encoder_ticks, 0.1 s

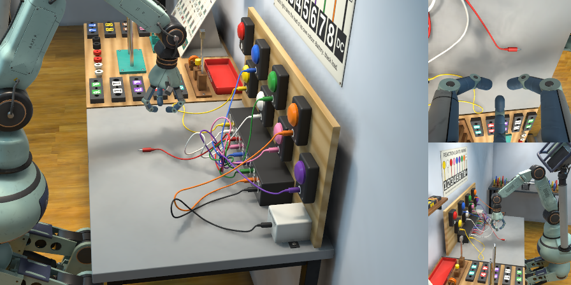R joints -15 9 110 2 54 -137, 383 121 117, -10 7 -99, -86 49 12, 29, tips 0 -22 132, 20 11 133, -20 12 133. Torso joints 105. Base. Camera 202 -1495 988, 18 84 -52, 98 -19 4
1882,2146,3305,2076,2659,484,29,0,-22,132,20,11,133,-20,12,133,105,0,0,2048

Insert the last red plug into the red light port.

1916,2141,3360,2058,2621,319,29,0,-22,133,20,11,133,-20,11,133,105,0,0,2048
